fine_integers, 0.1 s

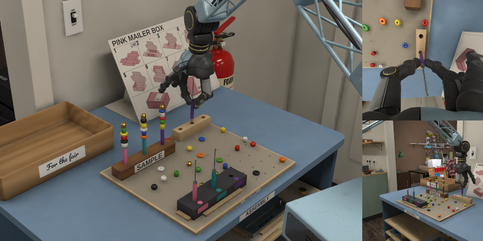R 894 24 130, 9 3 -99, 94 31 10, 6, tips 0 -17 175, 30 109 169, 0 13 177, -30 109 168. Camera -453 796 919, 77 -42 -49, -47 -88 1
89420,2388,12962,18059,24974,1277,615,0,-1686,17496,3034,10931,16871,0,1259,17710,-3035,10930,16837

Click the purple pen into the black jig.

89468,2346,14557,18063,24990,1251,0,0,-707,17094,3034,10149,17360,0,-323,17014,-3034,10144,17329
